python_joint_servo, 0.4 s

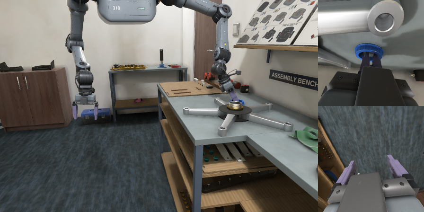R joints -42 12 -4 111 2 -68 21, 172 -294 -11, 4 -11 -99, -21 -97 10, 94. L joints 27 73 -87 94 -19 -48 -25, 304 552 22, 24 45 -86, -88 47 0, 12. Torso joints 542. Base. Camera 1268 -228 363, -91 29 -30, 31 95 -3
right.servo_j([-0.730, 0.209, -0.071, 1.943, 0.031, -1.181, 0.371])
right.gripper.move(0.094)
left.servo_j([0.473, 1.270, -1.514, 1.648, -0.326, -0.836, -0.438])
left.gripper.move(0.012)
torso.move(0.542)
base.move(0.000, 0.000, 0.000)

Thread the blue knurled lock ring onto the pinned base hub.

left.servo_j([0.386, 1.332, -1.586, 1.756, -0.143, -0.889, -0.483])
left.gripper.move(0.013)
